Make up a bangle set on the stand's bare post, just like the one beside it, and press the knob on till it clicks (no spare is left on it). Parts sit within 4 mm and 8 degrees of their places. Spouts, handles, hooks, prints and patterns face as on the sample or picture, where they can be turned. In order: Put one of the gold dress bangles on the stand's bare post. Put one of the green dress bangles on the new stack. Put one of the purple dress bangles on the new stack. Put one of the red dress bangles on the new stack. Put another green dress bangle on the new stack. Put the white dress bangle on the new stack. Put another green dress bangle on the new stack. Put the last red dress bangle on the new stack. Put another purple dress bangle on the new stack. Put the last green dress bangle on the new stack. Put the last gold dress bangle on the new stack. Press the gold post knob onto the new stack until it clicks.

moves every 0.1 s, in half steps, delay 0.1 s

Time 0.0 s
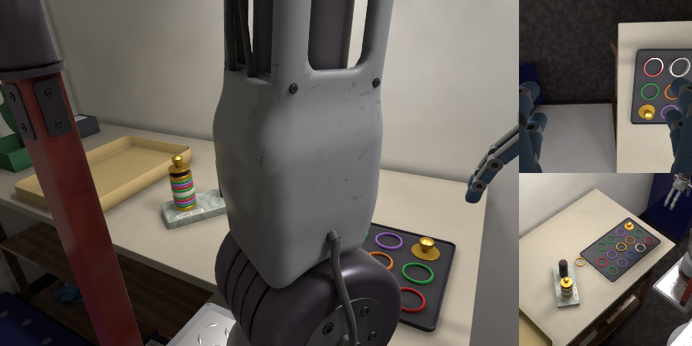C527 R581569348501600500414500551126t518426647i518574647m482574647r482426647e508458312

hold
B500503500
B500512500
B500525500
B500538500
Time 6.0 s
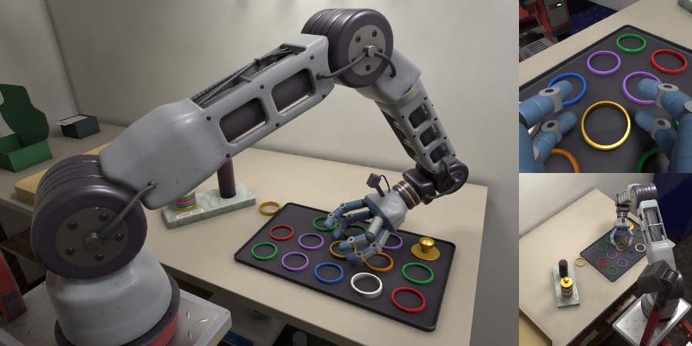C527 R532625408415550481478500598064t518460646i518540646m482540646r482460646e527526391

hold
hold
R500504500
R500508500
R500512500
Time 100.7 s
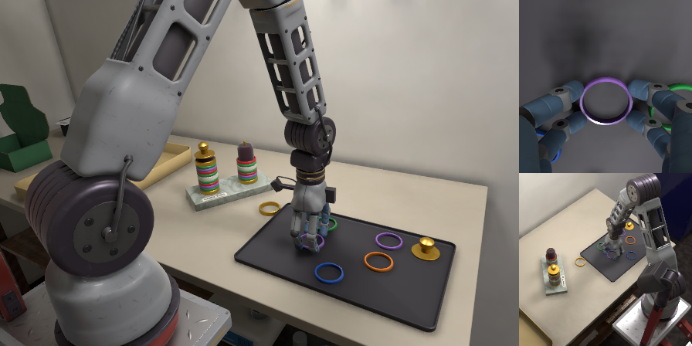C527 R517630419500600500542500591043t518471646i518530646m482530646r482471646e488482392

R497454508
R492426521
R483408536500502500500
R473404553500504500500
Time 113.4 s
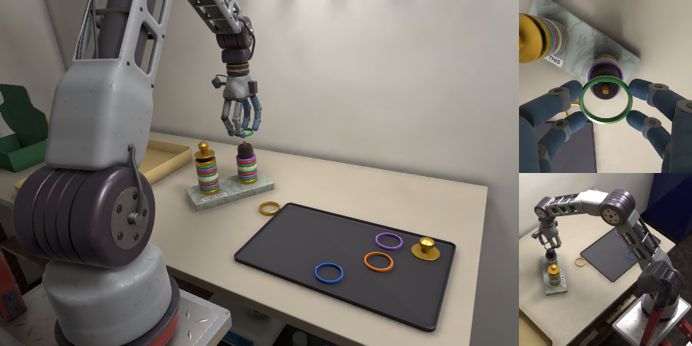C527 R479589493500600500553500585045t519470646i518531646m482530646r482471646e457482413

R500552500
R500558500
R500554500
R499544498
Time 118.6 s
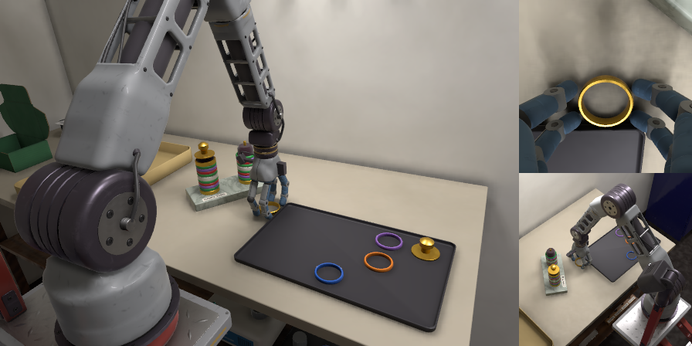C527 R495631458500600501553499585052t519466647i518534646m482534646r482465646e472488414

Rt500506500i500495500m500495500r500505500
Rt500504500i500496500r500505500
Ri500496500m500495500
Rt500501500i500496500r500505500
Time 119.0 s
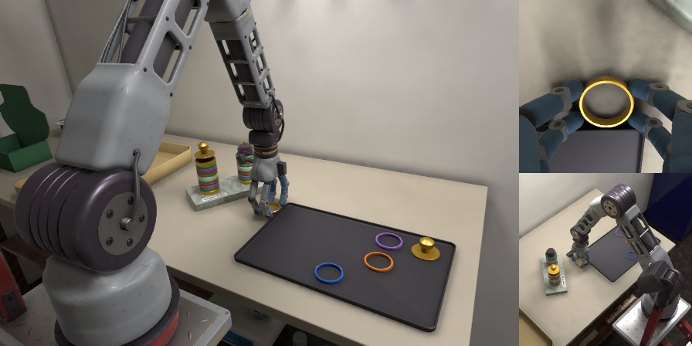C527 R495631458500600501553499585044t519471647i518531646m482531646r482469646e472488414

Rt500504499r500503500
Rt500505499i500496500r500503500
Ri500495499m500495499
Rr500503499
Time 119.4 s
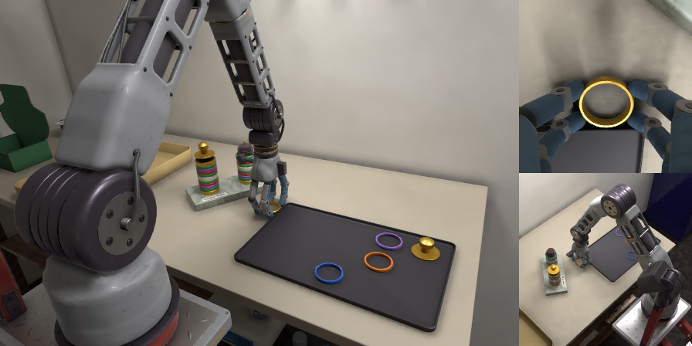C527 R495631458500600501553499585042t519472647i518530646m482530646r482471646e472488414

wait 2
R499502498
R499496498
R500478500
R499456503
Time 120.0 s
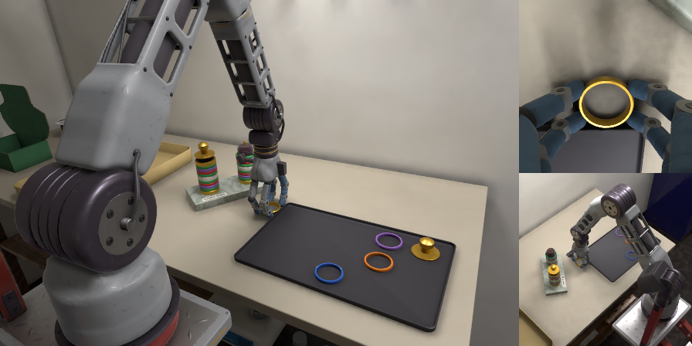C527 R494631458500600500553500585042t519472647i518530646m482530646r482471646e472488414

R496424511
R493402518
R488390532
R483394542
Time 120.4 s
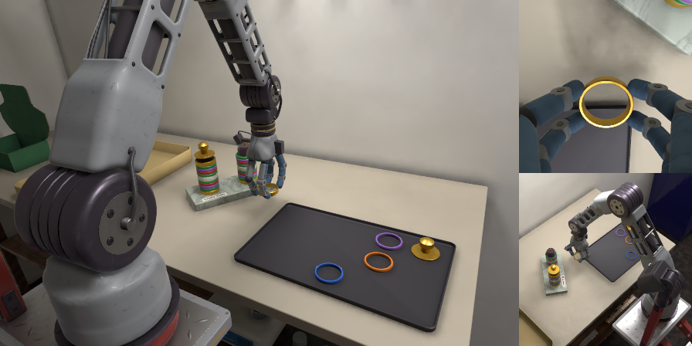C527 R493615460500600500553500585042t519472647i518530646m482530646r482471646e468481407

R477400556
R472408567
R467422580
R464434588
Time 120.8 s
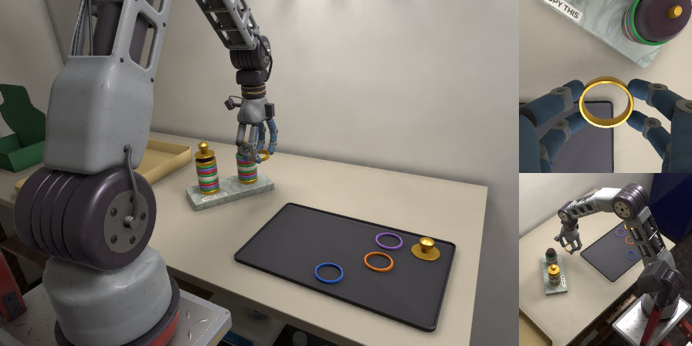C527 R488594474500600500553500585042t519472647i518530646m482530646r482471646e460476403

R461456591
R463474586
R472494567
R482500543
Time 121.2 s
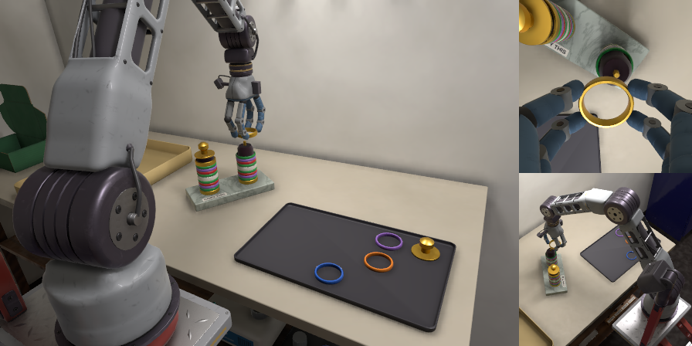C527 R481587489500600500553500585042t519472647i518530646m482530646r482471646e457479408

R491502519
hold
hold
hold
R500508500
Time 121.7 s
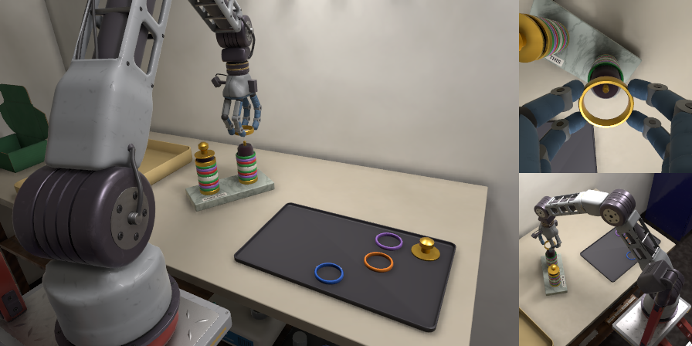C527 R479588493500600500553500585042t519472647i518530646m482530646r482471646e456482412

R498520501
R498538501
R497552499
R500558500
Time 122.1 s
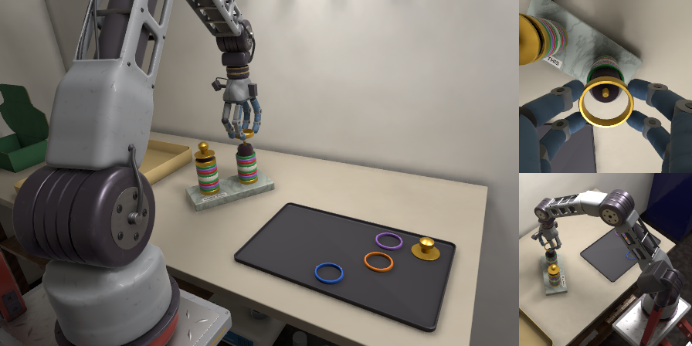C527 R479591493500600500553500585042t519472647i518530646m482530646r482471646e457483413

R500556500
R500540500
R499526498
R500510500
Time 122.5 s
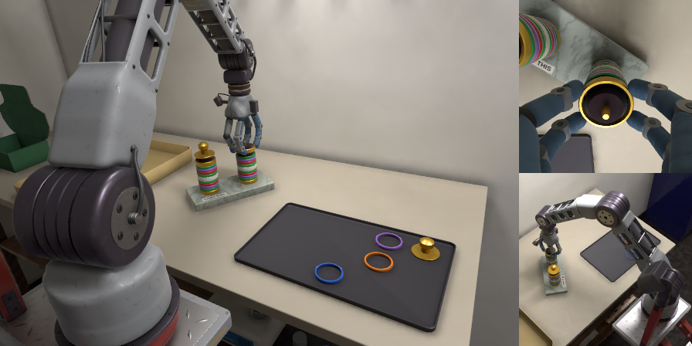C527 R479602493500600500553500585042t519472647i518530646m482530646r482471646e458487418

R500504500
hold
R500500500
hold
Rt500502500i500498500m500498500r500501500
Rt500501500i500500501m500500501r500501500
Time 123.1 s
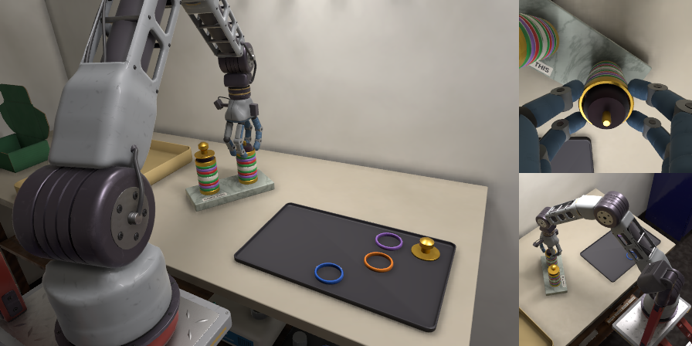C527 R479603493500600500553500585044t519471647i518531647m482531647r482470646e458487418

Rt500499500i500501500m500501500r500499500
Rr500499500
Rt500499500i500501500m500501500r500498500
Rt500498500i500502500m500502500r500498500
Rt500496500i500504500m500504500r500496500
Ri500503500r500498500
Rt500497500i500501500m500501500r500498500
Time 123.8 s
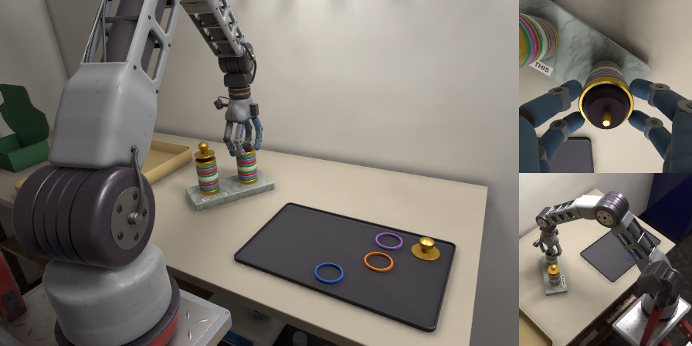C527 R479603493500600500553500585048t519469647i518533647m482533646r482468646e458487418

hold
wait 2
R500484500t500504500i500497500m500497500r500503501
R503466497t500505500i500495500m500495500r500504501
R519446483t500505500i500495500r500504500
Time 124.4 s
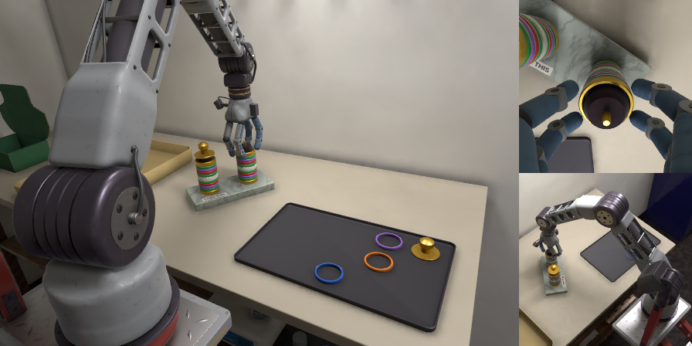C527 R479602493500600500553500585049t519468647i518533647m482533646r482468646e458486417

R541442465t500505500i500495500m500495500r500505500
R565458443t500502500i500497500m500497500
R578482429t500504499i500495499m500494499r500506499
R586502421t500501500i500498500m500498500r500501500
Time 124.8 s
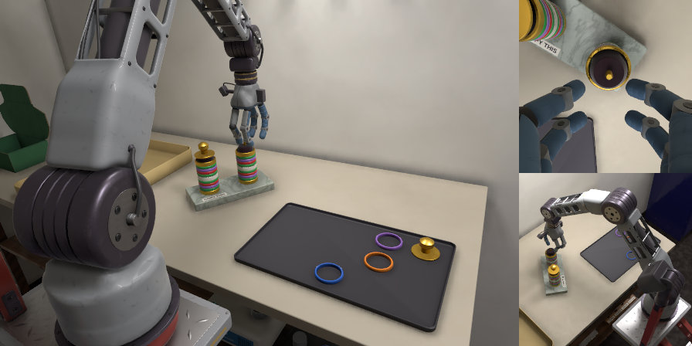C527 R486592487500600501553499585039t519473647i518528647m482528647r482472647e460481410

R587506418
R587510420
R587512420
R587514420
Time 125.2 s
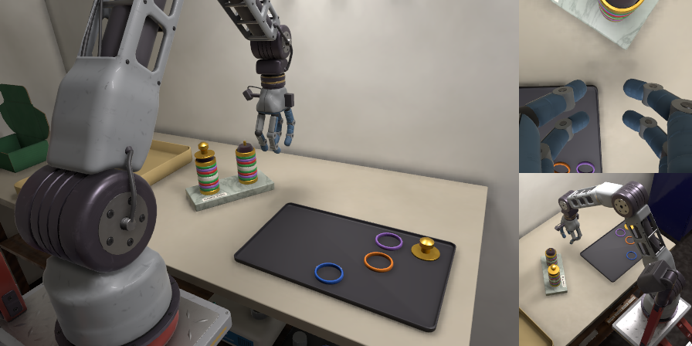C527 R506593469500600501553500585036t519474647i518526646m482526646r482474646e469477400

R587516420
R586516421
R586518423
R586518421
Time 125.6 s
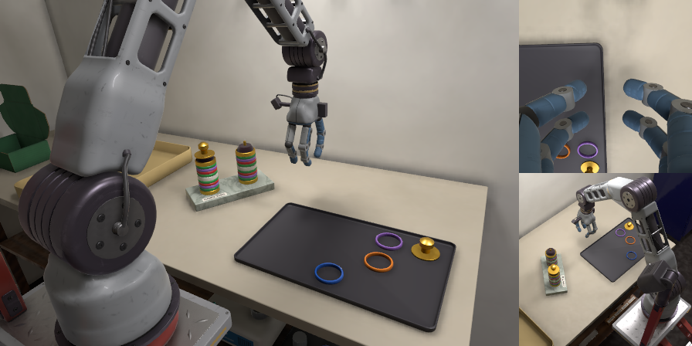C527 R523597453500600501553500585036t519474647i518526646m482526646r482474647e477477394

R586520421
R586520423
R586522423
R586522423
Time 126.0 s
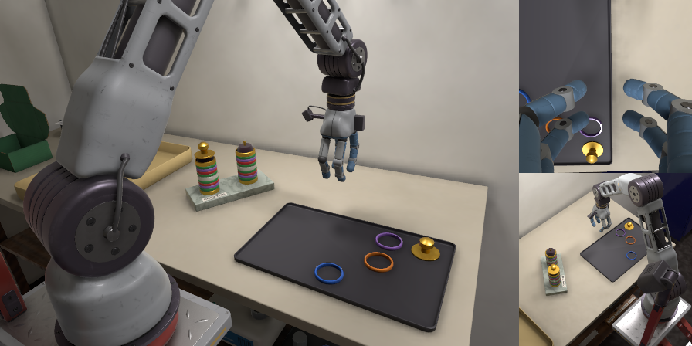C527 R541601438500600500553500585036t519474647i518526646m482526646r482474647e487479388

R586524423
R586524423
R586526421
R585528424
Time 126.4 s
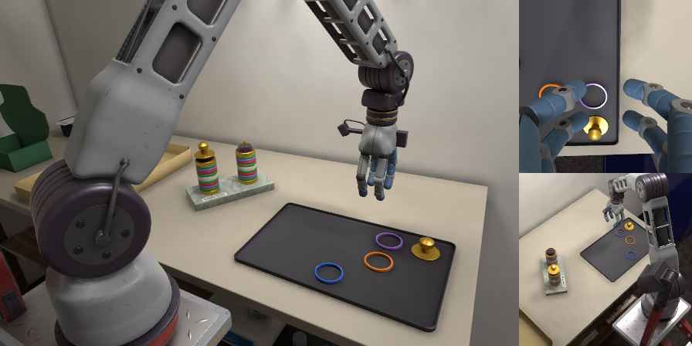C527 R558605422500600500553500585036t519474647i518526646m482526646r482474647e498484383

R583532425
R578534429
R569534437
R550528454500500500500
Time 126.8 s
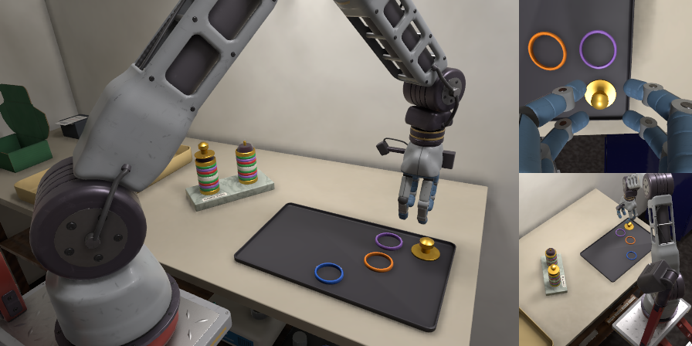C527 R573611409500600500553500585036t519474647i518526646m482526646r482474647e506489379

R531520471
R514510487
hold
hold
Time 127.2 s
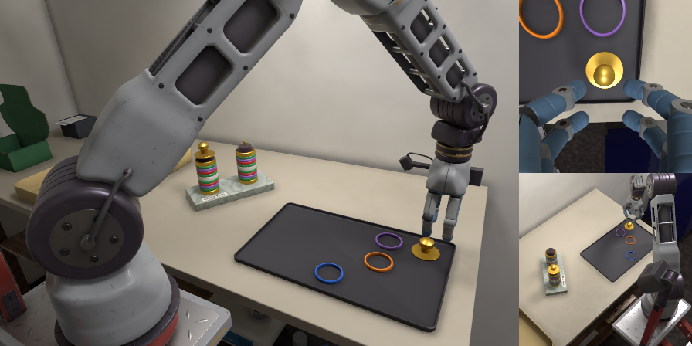C527 R580615402499600500553500585036t519474647i518526646m482526646r482474647e512493376

hold
hold
R500508500
R499520498
R499540498
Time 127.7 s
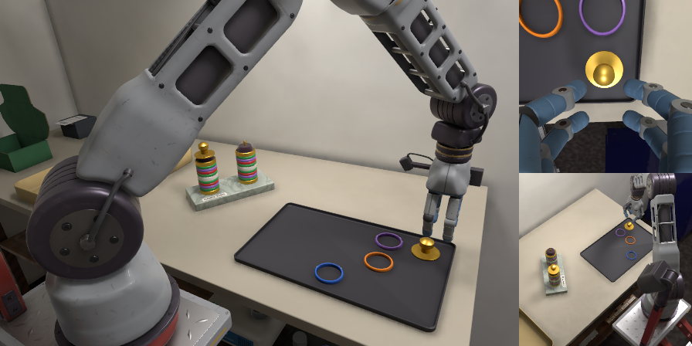C527 R580616402500600500553500585036t519474647i518526646m482526646r482474647e512493376

R499550498
R499552498
R499542498
R498530501
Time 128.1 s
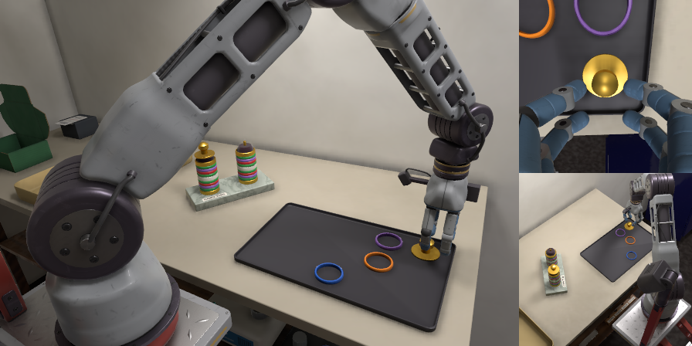C527 R580625402500600500553500585036t519474647i518526646m482526646r482474647e516499377

R498518501
R500506500
hold
R500500500
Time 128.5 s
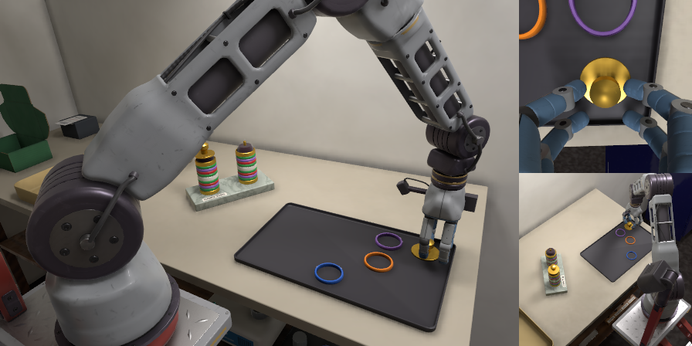C527 R580629402500600500553500585036t519474647i518526646m482526646r482474647e517500378

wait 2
Rt500504500i500497500m500497500r500503500
Rt500507500i500493500m500493500r500507500
Rt500505500i500490500m500490500r500510500
Rt500506500i500495500m500495500r500505500
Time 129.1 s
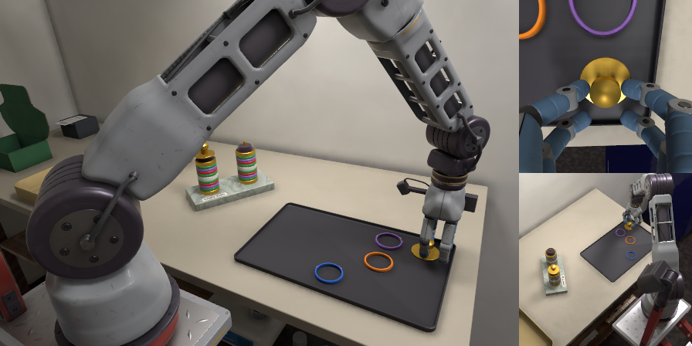C527 R580629402500600500553500585025t519480647i518520647m482520647r482479647e517500378

Rt500505500i500495500m500495500r500505500
Rt500503499i500497499m500498499r500503499
Rt500503498i500492497m500494498r500506498
hold
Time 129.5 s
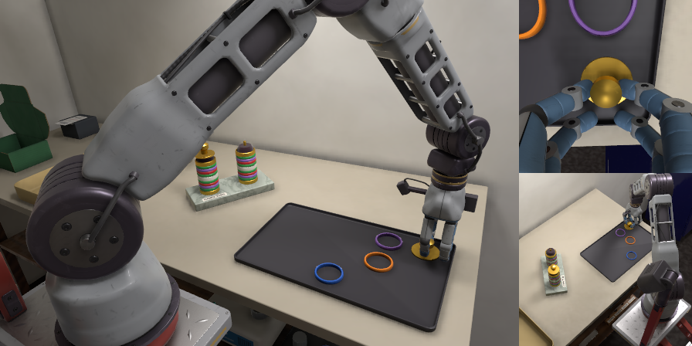C527 R580629402500600500553500585020t519482647i518518647m482516646r482484646e517500378

Rt500505499i500492498m500495499r500505499
hold
Ri500494499
Ri500494498
hold
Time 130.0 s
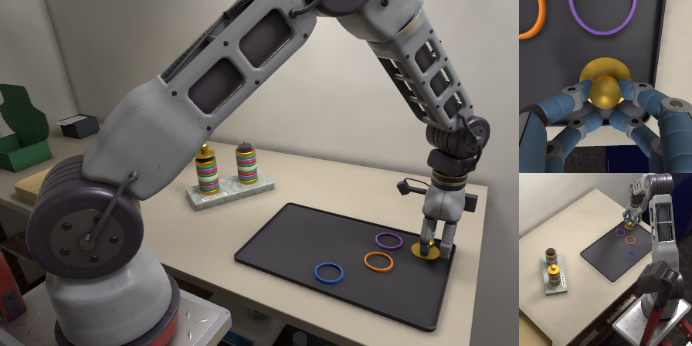C527 R580629402500600500553500585017t519483647i518516646m482511645r482489645e517500378

hold
R500498500
R500492500
R497476503
R492458508
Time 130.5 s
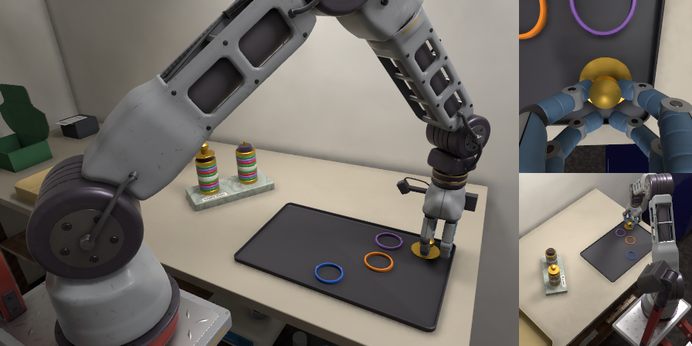C527 R580627402500600500553500585017t519483647i518516646m482511645r482490645e516499378

R477438523
R460426537
R443424553
R433434562
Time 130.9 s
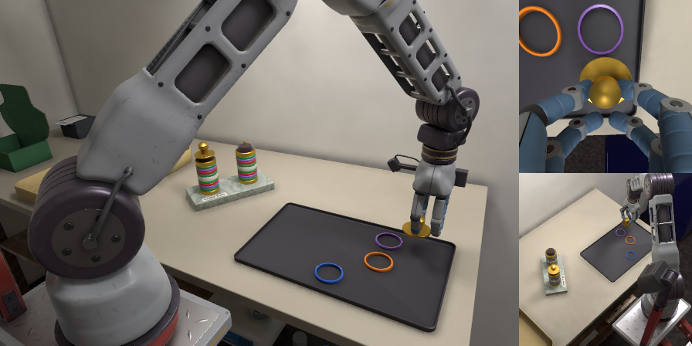C527 R574615407500600500553500585017t519483647i518516646m482511645r482490645e510493378

R426446570
R424452570
R421458574
R421462574
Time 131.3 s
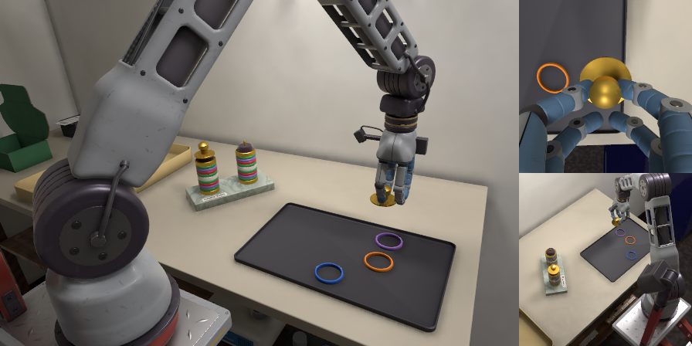C527 R559604421500600500553500585017t519483647i518516646m482511645r482490645e498483382

R419468575
R419472575500500500500
R417474575
R418476577
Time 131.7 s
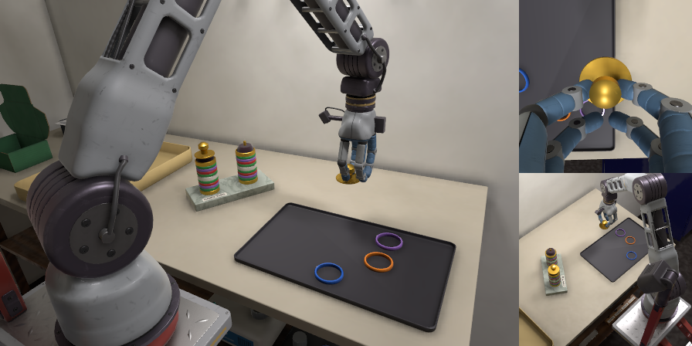C527 R543598436500600500553500585017t519483647i518516646m482511645r482490645e487478387

R420478576
R418484577
R418484577
R416486578
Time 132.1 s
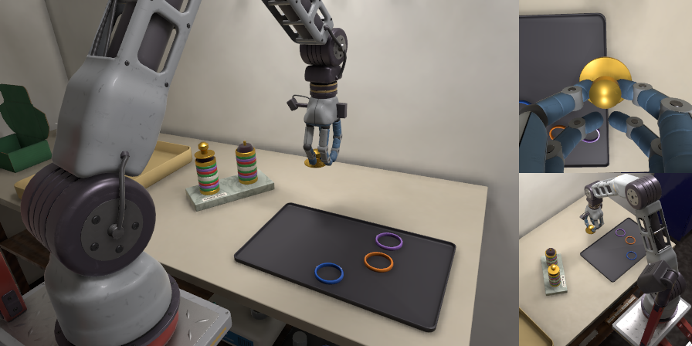C527 R526594451500600500553500585017t519483647i518516646m482511645r482490645e478476392

R417488575
R415490576
R416492578
R416494578
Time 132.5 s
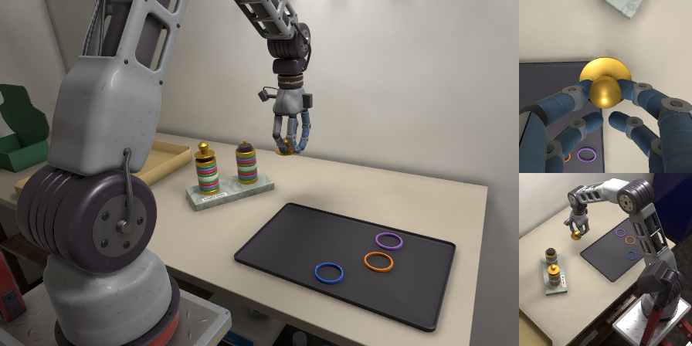C527 R507592468500600500553500585017t519483647i518516646m482511645r482490645e468477400

R418498577
R418498577
R423500573
R430502564
